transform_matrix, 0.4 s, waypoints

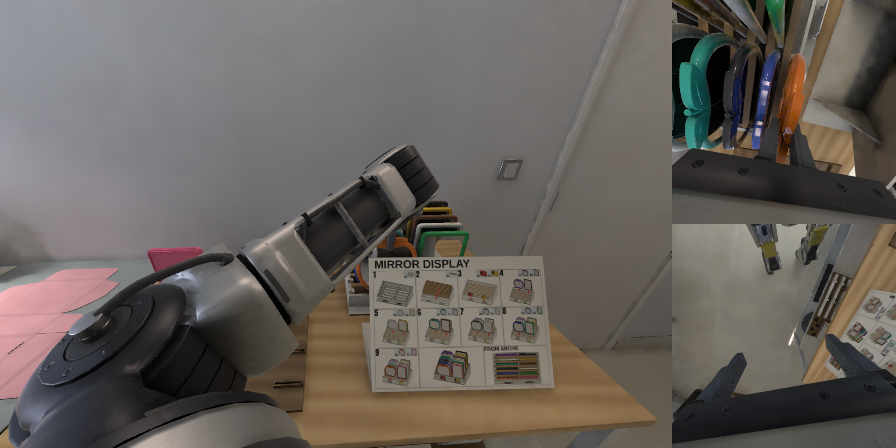R 324 -109 405, 0 0 -100, 0 100 0, 110. L 551 458 227, 0 0 -100, -53 -85 0, 15. Base. Head 55 25. Camera 93 76 563, 52 74 -42, 82 -57 0
right matrix: -1.000 0.000 0.000 0.324 0.000 1.000 0.002 -0.109 0.000 0.002 -1.000 0.405; gripper: 0.110
left matrix: 0.845 -0.534 -0.005 0.551 -0.534 -0.845 0.000 0.458 -0.004 0.002 -1.000 0.227; gripper: 0.015
base: 0.000 0.000 0.000
head: 0.961 0.436

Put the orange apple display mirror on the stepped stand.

left matrix: 0.846 -0.534 -0.004 0.551 -0.534 -0.846 0.001 0.457 -0.004 0.001 -1.000 0.200; gripper: 0.000
